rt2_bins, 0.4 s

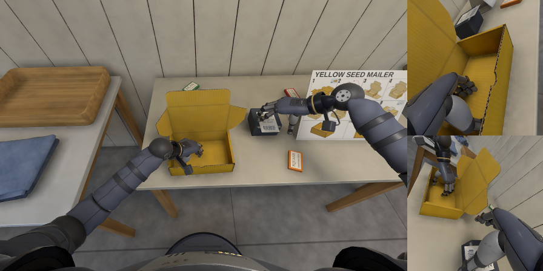R 527 -256 177, 8 13 -99, 44 89 15, 96, tips 15 -12 123, 21 102 125, 3 106 125, -13 107 121, -27 101 104. L 466 48 17, 0 0 -100, -72 69 0, 60, tips 15 -9 125, 21 -84 125, 4 -84 125, -12 -86 121, -28 -88 109. Base. Head 0 55. Camera 120 -1 685, 58 0 -82, 0 -100 0

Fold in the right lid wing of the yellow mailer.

0 145 131 128 128 129 128 0 128 128 128 128 128 128 128 128 128 128 128 128 128 128 128 128 128 128 128 128 128 96 128 128 128 128 128 128 128 128 128 128 128 128 128 128 128 128 128 128 128 128
